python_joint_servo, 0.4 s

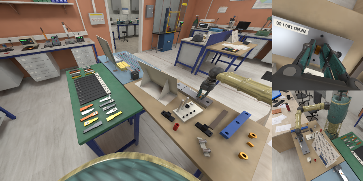R joints 93 47 82 82 93 85 -108, 863 -334 48, 0 0 -100, -60 -80 0, 25. Torso joints 606. Base. Camera 130 26 613, 72 24 -65, 32 -95 0
arm.servo_j([1.628, 0.823, 1.434, 1.437, 1.625, 1.483, -1.886])
arm.gripper.move(0.025)
torso.move(0.606)
base.move(0.000, 0.000, 0.000)

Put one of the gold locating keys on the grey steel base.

arm.servo_j([1.650, 0.835, 1.436, 1.454, 1.635, 1.501, -1.860])
arm.gripper.move(0.036)
